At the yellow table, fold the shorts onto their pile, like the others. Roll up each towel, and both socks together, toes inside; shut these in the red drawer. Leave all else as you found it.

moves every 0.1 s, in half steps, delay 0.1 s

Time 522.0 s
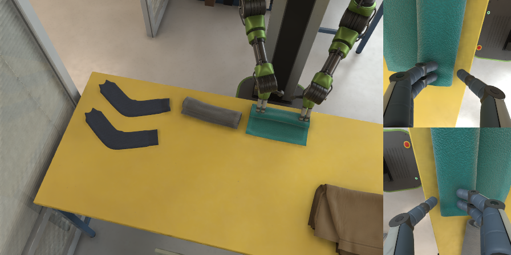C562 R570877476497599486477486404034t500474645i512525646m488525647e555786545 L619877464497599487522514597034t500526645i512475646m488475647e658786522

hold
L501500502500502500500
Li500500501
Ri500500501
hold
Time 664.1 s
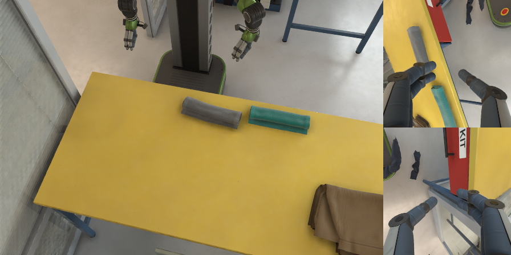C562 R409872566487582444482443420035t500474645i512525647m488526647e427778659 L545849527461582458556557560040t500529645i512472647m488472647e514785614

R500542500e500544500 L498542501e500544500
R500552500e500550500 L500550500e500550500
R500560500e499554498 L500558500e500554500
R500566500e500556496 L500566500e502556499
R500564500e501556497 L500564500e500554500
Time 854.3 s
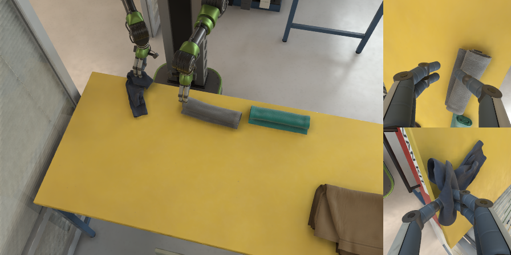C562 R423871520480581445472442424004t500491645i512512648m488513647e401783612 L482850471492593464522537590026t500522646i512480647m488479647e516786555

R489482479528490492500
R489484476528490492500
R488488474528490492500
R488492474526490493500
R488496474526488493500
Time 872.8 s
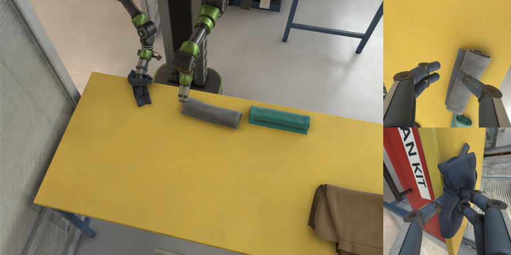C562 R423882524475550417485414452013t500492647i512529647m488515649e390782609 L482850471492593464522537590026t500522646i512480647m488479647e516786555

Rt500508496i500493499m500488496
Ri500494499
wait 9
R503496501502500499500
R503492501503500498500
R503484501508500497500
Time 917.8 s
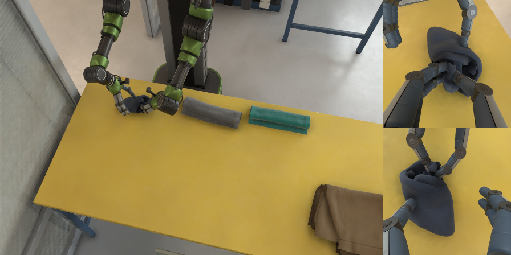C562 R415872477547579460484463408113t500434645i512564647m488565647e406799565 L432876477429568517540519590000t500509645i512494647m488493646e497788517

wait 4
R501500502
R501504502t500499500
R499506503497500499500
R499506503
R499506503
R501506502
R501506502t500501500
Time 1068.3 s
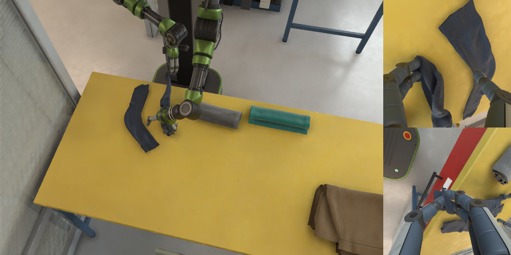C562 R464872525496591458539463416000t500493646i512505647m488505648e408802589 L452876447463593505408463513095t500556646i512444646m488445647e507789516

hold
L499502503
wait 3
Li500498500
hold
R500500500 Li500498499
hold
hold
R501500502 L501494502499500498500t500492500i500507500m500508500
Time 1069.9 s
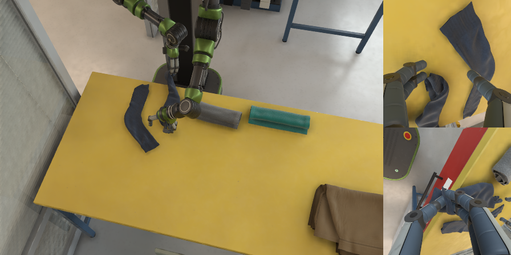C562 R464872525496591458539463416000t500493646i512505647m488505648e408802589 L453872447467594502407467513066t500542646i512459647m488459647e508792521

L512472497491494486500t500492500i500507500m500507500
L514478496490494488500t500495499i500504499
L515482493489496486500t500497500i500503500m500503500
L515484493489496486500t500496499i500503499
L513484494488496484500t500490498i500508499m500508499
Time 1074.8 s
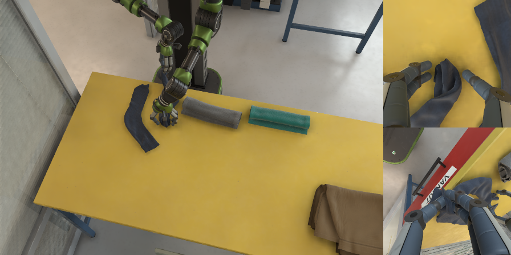C562 R455870525493589456555467423000t500493646i512505647m488505648e405801592 L457881457502599485400500491052t500535645i512466647m488466646e509799541

Lt500495500i500505500m500505500
Lt500495500i500505500
Lt500495500i500505500m500504500
Lt500495500i500505500m500504500
Lt500495500i500505500m500504500
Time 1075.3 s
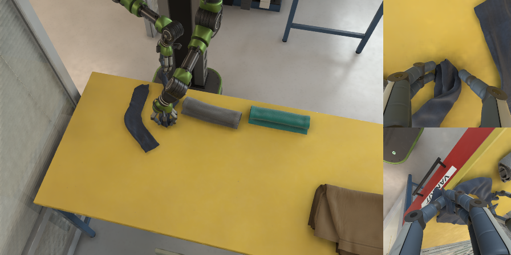C562 R455870525493589456555467423000t500493646i512505647m488505648e405801592 L457881457502599485400500491040t500529645i512473647m488471646e509799541

Lt500495500i500505500m500504500
Lt500496500i500505500m500504500
Lt500496500i500505500m500504500
Lt500496500i500505500m500504500
Lt500496500i500505500m500504500
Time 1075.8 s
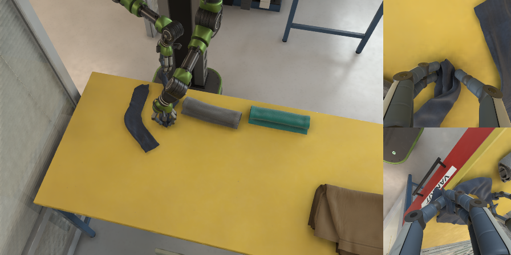C562 R455870525493589456555467423000t500493646i512505647m488505648e405801592 L457881457501599485400500491027t500522645i512480647m488476646e509799541

Lt500496500i500505499m500504500
Lt500496500i500506499m500504500
Lt500496500i500505500m500504500
Lt500496500i500504500m500504500
Lt500496500i500504500m500504500
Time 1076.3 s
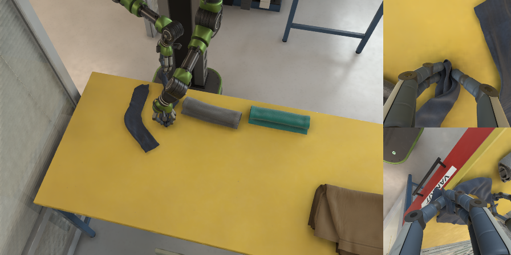C562 R455870525493589456555467423000t500493646i512505647m488505648e405801592 L457881457501599485400500491014t500515645i512487646m488482646e509799541

Lt500495500i500505500m500504500
Lt500495500m500504500
Lt500495500i500505500m500504500
Lt500495500i500505500m500504500
Lt500495500i500505500m500505500
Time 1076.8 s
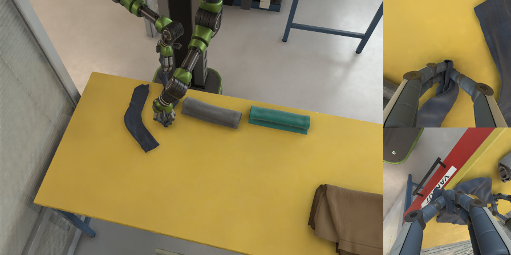C562 R455870525493589456555467423000t500493646i512505647m488505648e405801592 L457881457501599485400500491004t500510646i512492647m488486647e509799541

Lt500494499i500506499m500505500
Lt500498499i500507499m500506500
Lm500506500
Li500503498m500507499
Lm500507499
Lm500508499
hold
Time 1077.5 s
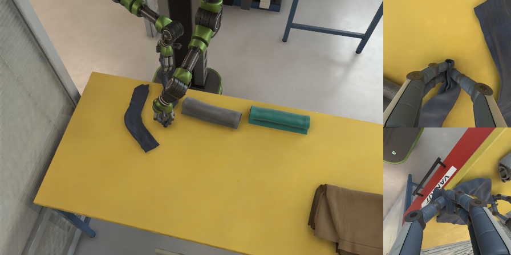C562 R455870525493589456555467423000t500493646i512505647m488505648e405801592 L457880457502599485400500491002t500511647i512494648m488490648e509799541

Lm500508499
Lt500496498m500504498
Lt500491497i500506498m500507497
Lt500487494i500509496m500509495
Lt500485493i500511495m500511495
hold
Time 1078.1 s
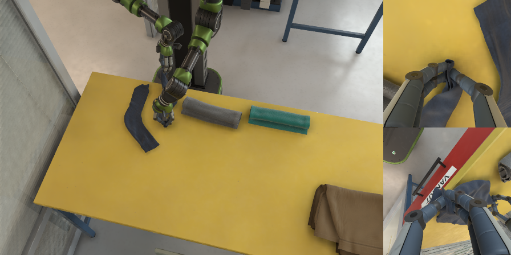C562 R455870525493589456555467423000t500493646i512505647m488505648e405801592 L457880457501599485400500491001t500511646i512493647m488493647e509799541

Lt500486494
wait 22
R501494502 L501496502
R501480502e502482499 L501482502e500482500
R501464502e502464499 L501464502e500464500
R499450503e502450499 L499450503t500488495i500509496m500510496e500450500
R499450503e502446499 L499448503t500491496i500507497m500507497e499446498
R499458503e502456499 L499458503t500492497i500506498m500506498e499456498
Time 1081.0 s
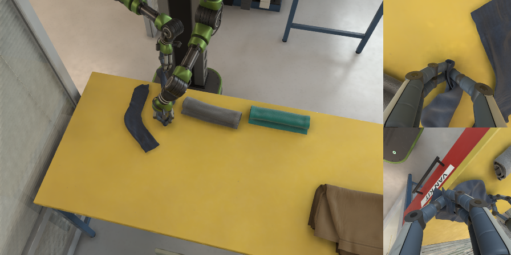C562 R455865525493589456555467423000t500493646i512505647m488505648e405797592 L457876457501599485400500491001t500511646i512493647m488493647e509795541

hold
hold
hold
hold
hold
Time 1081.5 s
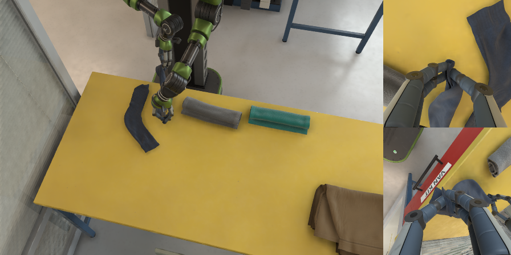C562 R455860525493590456555467423000t500493646i512505647m488505648e405791592 L457871457501599485400500491001t500511646i512493648m488492648e509789541

hold
hold
R498500501499498503500 L500496500498500501500
R497498499 L499492498497500502500
R494498499498494504500 L498486497495500503500
R493496500497494507500 L497482495493500504500
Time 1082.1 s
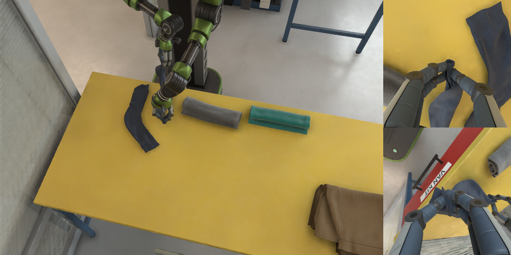C562 R455860525492589456556467424000t500493646i512505647m488505648e405791592 L457870456501599484400499491001t500511646i512493648m488492648e509789541

R491496501496490509500 L497478495492500505500
R490496499496490509500 L496474493490500506500
R487496499496488509500 L496472490486500509500
R486496497498486511500 L494468487485498510500
R483494496496484512500 L493466485486498511500
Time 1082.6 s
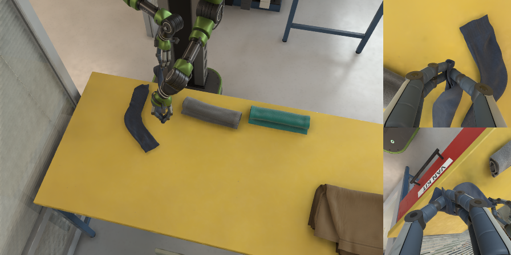C562 R452859524490588453563469429000t500493646i512505647m488505648e404791593 L456865454496597477401494492001t500511646i512493647m488492648e510790544

R483494496497484514500 L490464485486498511500
R483494496499484513500 L490464485484498512500
R483494496499482513500 L490464485485498514500
R482494495500482512500 L490466485485498514500
R482494495500482512500 L490466485485498514500
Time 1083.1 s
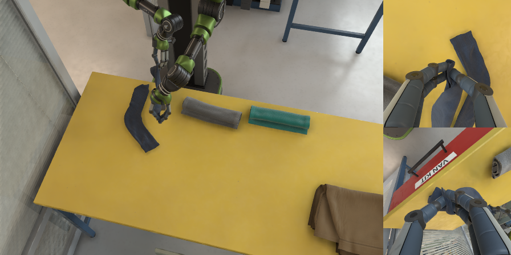C562 R449858523488586451574474437000t500493646i512505647m488505648e403791593 L454858451489594467402485491001t500511646i512494647m488493648e512791548

R482494495502482511500 L489468483487498513500
R483494496502482511500 L489468483488498515500
R485492495504482510500 L489470483488498515500
R484492494504482510500 L488472484487498517500
R484492494505482508500 L488472484487498517500
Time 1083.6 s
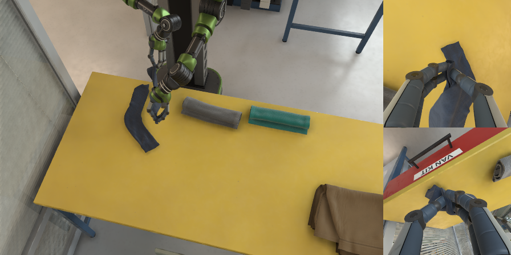C562 R445857521488586451584482448000t500493646i512504647m488505648e402791595 L451851446479588457404473492001t500511647i512494647m488493647e513791550

R484492494505482508500 L488474484487498517500
R485492495507482507500 L488474484489496516500
R485492495508484509500 L488474484490496518500
R484492494510484508500 L485474484490496518500
R484492494510482508500 L485476484488496519500
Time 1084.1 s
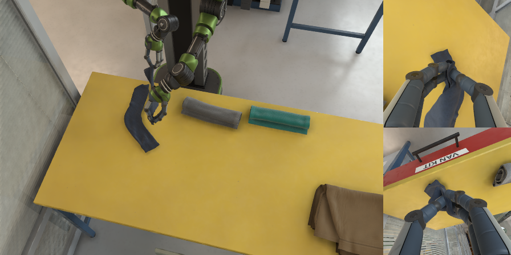C562 R442855520489588454590489459000t500493646i512504647m488505648e401791596 L448846442469581450408460492001t500511647i512494647m488493647e514791550

R485492495509482506500 L485478484488496519500
R485494495510484505500 L488478484491494520500
R488494496510486505500 L489480486492496517500
R490494495510488505500 L490484488494496516500
R492494495508488505500 L492488491494496513500
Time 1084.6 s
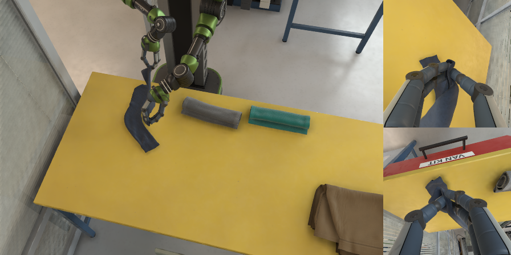C562 R439854518491591459595495468000t500493646i512504647m488505648e401791597 L445842439462574444414450492001t500511647i512494647m488493647e514791550

R493494497507490503500 L492488491496496512500
R494496499507492503500 L494490494496498509500
R494496499 L495492496
R497498499503496501500 L497496499498500504500
hold
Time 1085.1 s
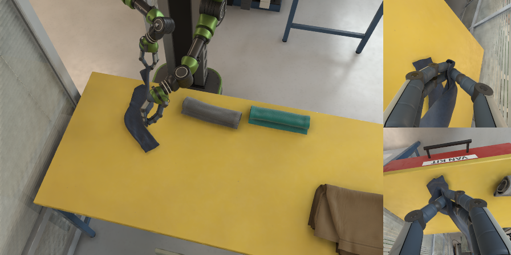C562 R438853517491593463596499474000t500493646i512504647m488505648e402791597 L444840437458569441418443492001t500511647i512494647m488493647e513791549

hold
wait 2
R497498502 L496498500
R492498503503500501500 L491500501
R488498503 L485500502501500502500
R482500502504500500500 L480500506499500503500
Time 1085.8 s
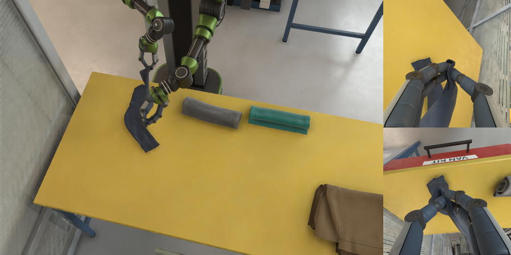C562 R437853517492593464597499475000t500493646i512504647m488505648e402791597 L443840437457569441418443493001t500511647i512494647m488493647e513791548

R477500501 L474502504499500503500
R472500501504500500500 L468504506499500503500
R468500501506500498500 L462504507499500503500
R465498501508498497500 L459504507499500503500
R462498500508498497500 L457504506499502506500
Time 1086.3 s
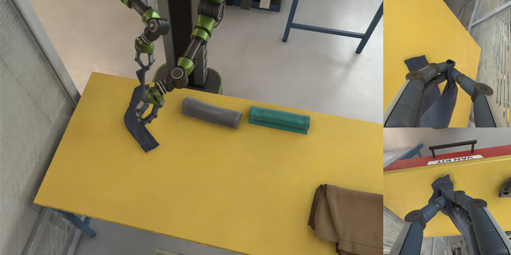C562 R432853517492594467597499475000t500493646i512504647m488505648e402790599 L437841437456568441419441493001t500511647i512494647m488493647e512790547

R462498500507498500500 L457504506
R461500501507500500500 L455504507499502506500
R461500501507500500500 L456504509
R460500500508500497500 L456504509499500506500
R461498499508500497500 L455504507
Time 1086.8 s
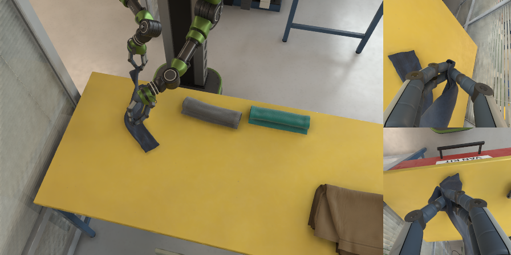C562 R424854517493596473597500475000t500493646i512504647m488505648e402790602 L428842438453566441421439494001t500511647i512494647m488493647e509790544

R461498499506498498500 L455506507500502504500
R462500500507498500500 L457504506500502504500
R461500501507498500500 L457504506499502506500
R462500500507500500500 L456504509
R462498500507500500500 L455504507498500504500
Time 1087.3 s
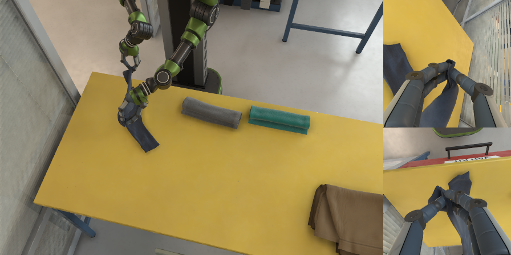C562 R416854516495597478597500476000t500493646i512504647m488505648e404790604 L418843439451564441423436494001t500511647i512494647m488493647e504788540

R462498500506500498500 L455502507499500506500
R464498499506500498500 L459504507
R467500500506500498500 L464504506
R472500501506498498500 L471504507499502503500
R477500501504498500500 L474502504
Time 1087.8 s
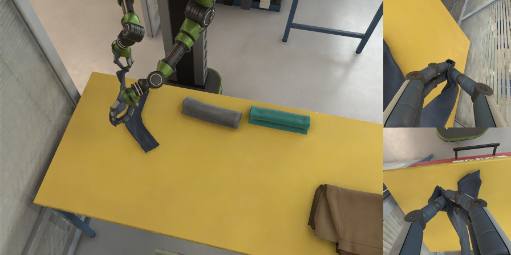C562 R408854516496599483597500476000t500493646i512504647m488505648e407790605 L409844440449562441425434495001t500511647i512494647m488493647e499786537

R482498502504500500500 L479500504
R487498501503500501500 L486500504501500502500
L492498503
hold
hold
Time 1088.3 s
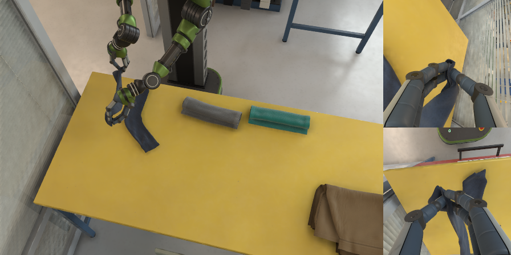C562 R404854516497599486597500477000t500493646i512504647m488505648e408790604 L404845441448562441426433495001t500511647i512494647m488493647e496785535

hold
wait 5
R503504501 L503504501
R503516501e501518497 L503516501e499516498
R503532501e501534497 L503532501e500534500
R501542502e501546497 L501542502e501546502
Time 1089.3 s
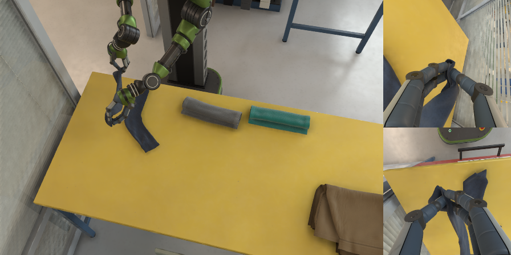C562 R404856516497599486597500477000t500493646i512504647m488505648e408792604 L405847441448562441426433495001t500511647i512494647m488493647e496787534

R501538502e500542500 L501536502e500542500
L501522502
hold
hold
hold
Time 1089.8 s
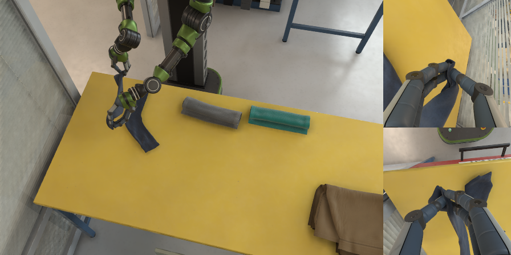C562 R404861516497599486597500477000t500493646i512504647m488505648e408797604 L405852441448562441426433495001t500511647i512494647m488493647e496792535

hold
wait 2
R501502502 L501502502
R501506502502500499500 L501504502
R503510501 L504510502498500501500
R503512498504500500500 L504514502
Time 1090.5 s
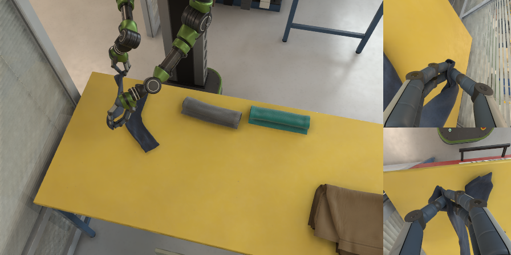C562 R404862516497599487597500477000t500493646i512504647m488505648e408797604 L405853441448562441426433496001t500511647i512494647m488493647e496792534

R503516498 L506518501
R506518498504500500500 L506520501
R508520497 L509522499
R510518496503500498500 L510522501
R514516496504500500500 L513522499
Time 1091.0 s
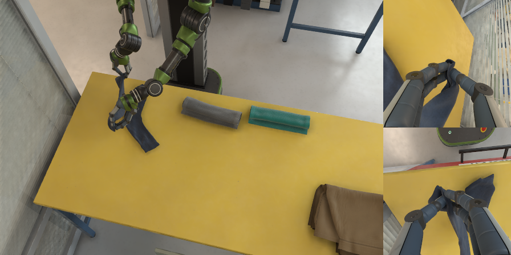C562 R405866515497599489597500477000t500493646i512504647m488505648e408798602 L406857440448561441426433496001t500511647i512494647m488493647e495791533

R517514497 L518522498
R520512494504500502500 L522518498500498500500
R523512495504500502500 L525518498
R525510494505500504500 L527516497502498499500
R526510496 L527516497
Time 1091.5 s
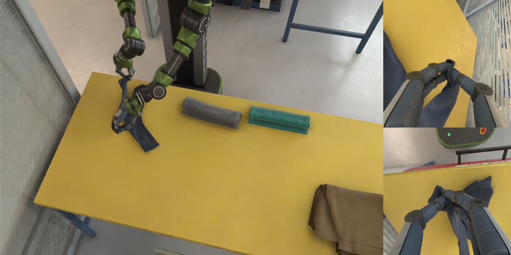C562 R408869514497600492597502477000t500493646i512504647m488505648e409798598 L409862440448561440426433495001t500511647i512494647m488493647e495791531

R526510493504500502500 L528514496
R525510494504500502500 L527514497
R525510494504500502500 L527514497501498502500
R525508494504500502500 L527514497
R523508492504500502500 L528512496503498501500
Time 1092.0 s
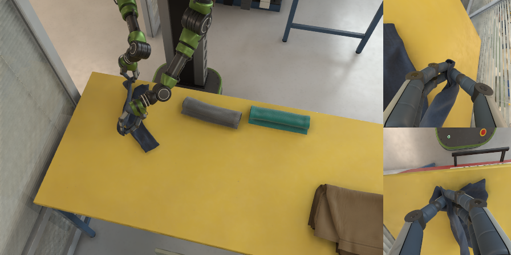C562 R413871513494600495597504477000t500493646i512504647m488505648e409799593 L415865439449562441426433494001t500511647i512494647m488493647e496791530

R525508494504500502500 L527512497502498499500
R525508494504500502500 L528512499502498499500
R525506494504500502500 L528512499
R525508494502500503500 L528512496503498501500
R525506494502500503500 L528510496
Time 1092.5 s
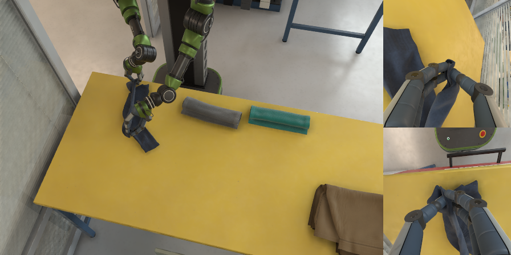C562 R418873511492600498597507477000t500493646i512504647m488505648e411799588 L420868438449563441426433492001t500511647i512494647m488493647e498791530

R525506494502500503500 L526510496502498499500
R526506496502500503500 L527510497
R526506496500500504500 L527510497
R526506496500500504500 L527510497501498497500
R523506495500500504500 L527510497
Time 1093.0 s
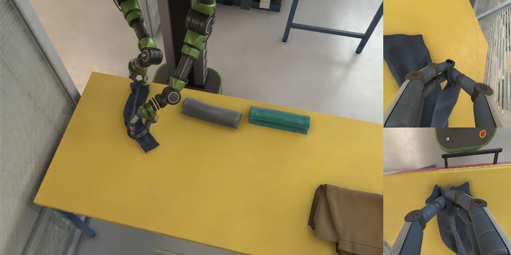C562 R423874510489599499597510477000t500493646i512504647m488505648e413799583 L426871437450564441426434491001t500511647i512494647m488493647e500791529

R523504495502500503500 L527510497501498497500
R520504494502500503500 L522508498501498497500
R517502496 L518506498
R513502499499500503500 L513504499501498497500
R510500501 L512504500
